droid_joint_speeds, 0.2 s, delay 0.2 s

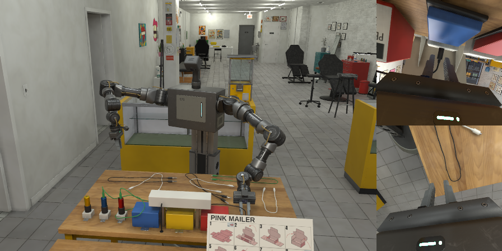R joints 114 59 -124 119 -68 11 40, 425 -377 199, -5 13 -99, 95 31 -1, 23. L joints 66 60 -122 91 30 -49 -81, 612 527 71, 85 32 -41, -35 94 0, 23. Torso joints 841. Base. Camera 1944 862 943, -86 -42 -30, -44 90 0

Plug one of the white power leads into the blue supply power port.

[-0.29, -0.40, 0.18, -0.14, 0.19, -0.15, 0.90, 0.80, 0.29, 0.48, 0.01, 0.66, -0.30, 0.17, -0.29, 0.79, 0.000, 0.000, 0.000, 0.00]
